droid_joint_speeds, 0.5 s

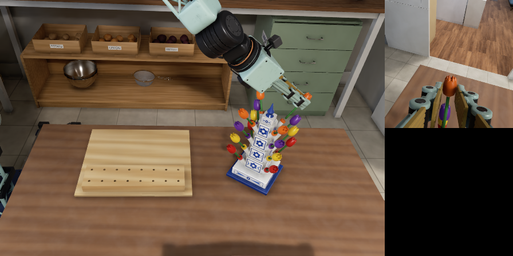R joints 18 56 79 97 21 65, 1175 -246 309, 77 12 -63, 15 -99 0, 23. Torso joints 268. Base. Camera 792 -1002 870, 8 74 -66, 100 -6 5

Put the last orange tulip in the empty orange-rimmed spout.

[0.00, 0.00, 0.03, 0.09, 0.01, -0.09, 0.90, 0.000, 0.000, 0.000, 0.000]
